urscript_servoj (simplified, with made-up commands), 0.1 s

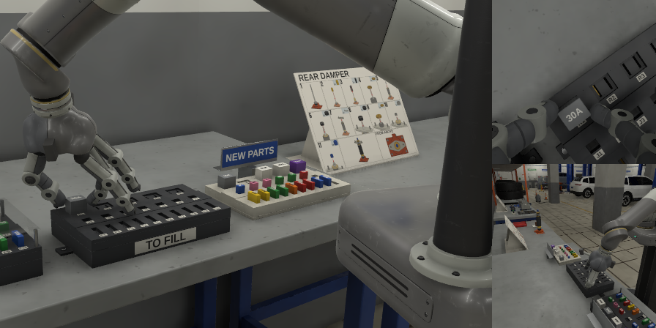R joints -78 57 -46 80 5 61 129, 562 445 936, 30 -18 -94, -35 -94 7, 34, tips 0 -30 176, 30 96 176, 0 28 178, -30 96 176. Torso joints 779. Camera -499 547 1317, 89 -35 -29, -35 -94 4
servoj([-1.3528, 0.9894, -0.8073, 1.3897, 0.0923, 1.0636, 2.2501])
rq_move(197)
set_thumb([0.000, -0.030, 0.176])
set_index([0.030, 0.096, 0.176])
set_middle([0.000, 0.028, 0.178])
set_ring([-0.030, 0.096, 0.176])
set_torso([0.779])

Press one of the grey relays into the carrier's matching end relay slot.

servoj([-1.3563, 0.9824, -0.8127, 1.3865, 0.0849, 1.0779, 2.2490])
rq_move(190)
set_thumb([0.000, -0.032, 0.175])
set_middle([0.000, 0.030, 0.177])
